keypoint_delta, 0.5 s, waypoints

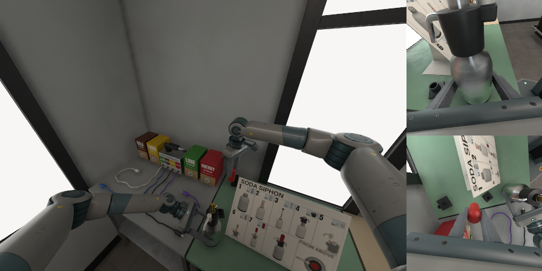R 148 505 515, 0 100 1, -76 1 -65, 32. L 44 715 342, 84 50 -23, -26 0 -96, 85. Base. Camera 773, 0 49 87, 100 0 0

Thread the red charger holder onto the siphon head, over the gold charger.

R438374405481501505518500487 L500500500503500509498500490 B500500500
